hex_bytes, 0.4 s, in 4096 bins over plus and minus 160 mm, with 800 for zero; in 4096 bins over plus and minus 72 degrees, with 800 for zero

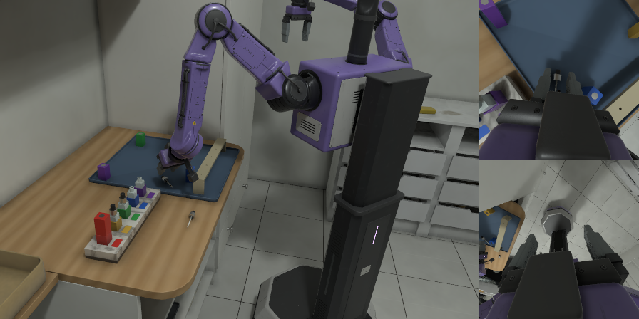R 241 285 1634, 0 100 0, 84 0 54, 94. L -200 640 1142, -38 74 55, 82 0 57, 34. Base. Camera 704, 3 46 89, 100 -6 0

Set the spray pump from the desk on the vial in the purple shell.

80080080080080080000063B7DF6687825D48F3A4A800800800
